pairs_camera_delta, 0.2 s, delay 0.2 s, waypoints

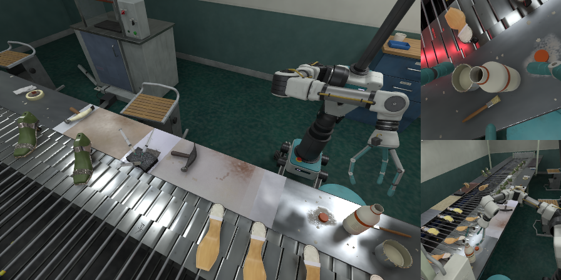R 591 164 730, -4 98 20, -9 -21 97, 108, tips 0 -61 199, 52 30 199, -52 30 199. Base. Camera 1631, 2 -68 -73

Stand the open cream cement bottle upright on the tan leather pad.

position x=+11 y=+17 z=+4 rotation rx=+0.6 ry=+2.5 rz=-3.0 grip=+2 thumb thumb_x=+0 thumb_y=-1 thumb_z=+0 index index_x=+1 index_y=+1 index_z=+0 middle middle_x=-1 middle_y=+1 middle_z=+0
